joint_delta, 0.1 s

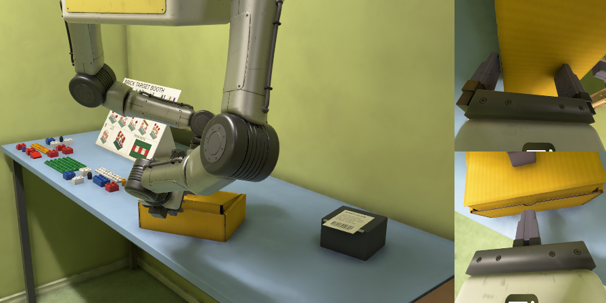R joints -25 13 -67 92 -72 -53 84, 106 33 92, 74 21 -64, 27 -96 0, 0. L joints 20 25 -74 95 43 -80 -11, 254 71 87, -27 -7 -96, -93 -24 27, 94. Torso joints 721. Base. Camera -772 -730 556, 79 55 -27, 57 -82 1

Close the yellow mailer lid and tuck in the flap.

R472515489512467488522501 L487502480519411514542500 B500500500
